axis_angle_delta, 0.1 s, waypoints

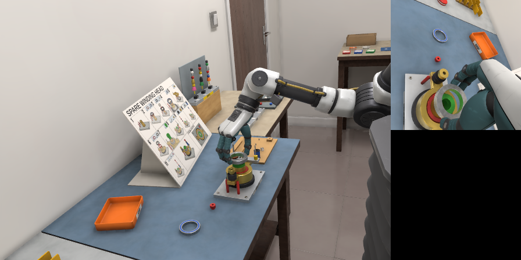R 468 -309 106, 0 0 -100, 67 75 0, 53, tips 15 13 124, 24 81 126, 6 81 125, -10 42 56, -22 42 51. Base. Camera 249 582 567, 33 -87 -37, -94 -31 -13

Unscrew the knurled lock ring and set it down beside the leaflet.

position: 2.1 1.3 1.5; rotation: 0.38 0.42 -0.82 0.3; gripper: 3.9; thumb: 0.1 1.7 -0.2; index: -0.1 -0.9 -0.1; middle: 0.0 -0.9 -0.2; ring: -0.1 -0.1 0.1; little: 0.1 -0.1 0.1
base: 0.0 0.0 0.0
